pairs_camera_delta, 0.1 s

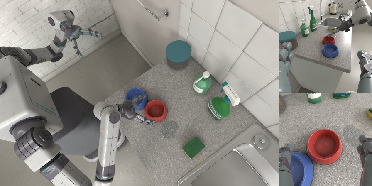R 40 82 811, 81 1 58, 27 88 -40, 126, tips 0 -75 146, 12 74 147, -12 74 147. L -259 -249 825, 78 61 -9, -62 77 -17, 126, tips 0 75 145, 12 -74 147, -12 -74 147. Camera 891, -17 -37 -91

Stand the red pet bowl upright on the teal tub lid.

R: position x=-2 y=+1 z=+14 rotation rx=-0.3 ry=-0.5 rz=+0.0 | L: position x=+0 y=+0 z=+0 rotation rx=+0.0 ry=+0.1 rz=+0.0
